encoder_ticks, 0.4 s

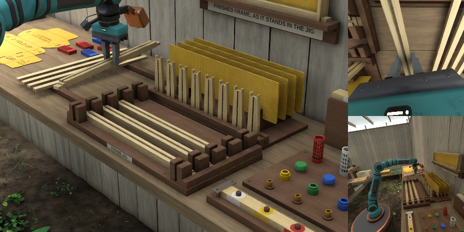R joints -6 19 79 0 81 9, 849 80 924, 0 1 -100, 6 100 1, 27. Base. Camera -499 -1037 1550, 76 50 -43, 54 -84 -2
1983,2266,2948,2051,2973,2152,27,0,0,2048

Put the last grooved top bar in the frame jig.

2080,2209,3009,2047,2974,1720,0,0,0,2048
